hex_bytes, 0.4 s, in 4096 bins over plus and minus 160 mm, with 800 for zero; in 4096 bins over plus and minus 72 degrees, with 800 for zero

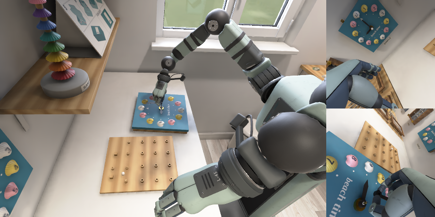R 25 592 686, 0 100 0, -41 0 -91, 3, tips 14 27 90, 15 48 92, 6 38 53, -9 36 48. L 66 338 125, 0 100 0, 98 0 19, 81, tips 13 10 103, 18 -89 104, 3 -89 105, -11 -90 102. Base. Camera 672, 4 67 74, 100 -7 0

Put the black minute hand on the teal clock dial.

80E7728547FA80081EFFF8008008008008008008008008008008008007FF7FC802800800800000800800800800800800800800800800800800800800800
